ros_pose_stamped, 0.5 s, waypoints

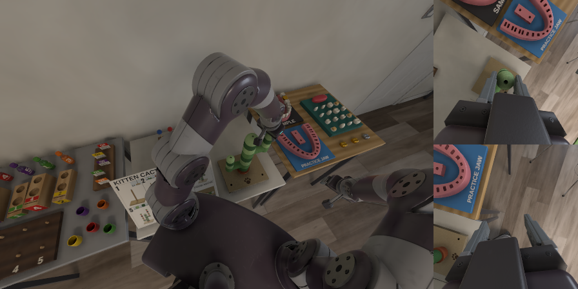R 410 -327 218, 40 -15 -90, -34 -94 1, 78. L 486 -7 321, 35 -16 -92, -41 -91 0, 39. Base. Head 25 57. Camera 6 28 888, 50 23 -84, 42 -91 0
right_pose: {position: {x: 0.4098, y: -0.3270, z: 0.2182}, orientation: {x: 0.961, y: -0.169, z: 0.216, w: 0.041}}
right_gripper: {position: 0.0783}
left_pose: {position: {x: 0.4860, y: -0.0070, z: 0.3212}, orientation: {x: 0.959, y: -0.207, z: 0.191, w: 0.041}}
left_gripper: {position: 0.0387}
base: {forward: 0.0000, left: 0.0000, turn_left: 0.000}
head: {pan: 0.430, tilt: 0.990}

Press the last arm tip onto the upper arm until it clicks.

right_pose: {position: {x: 0.4093, y: -0.3268, z: 0.2185}, orientation: {x: 0.961, y: -0.169, z: 0.217, w: 0.041}}
left_pose: {position: {x: 0.4846, y: -0.0065, z: 0.3103}, orientation: {x: 0.959, y: -0.207, z: 0.190, w: 0.041}}
left_gripper: {position: 0.0000}
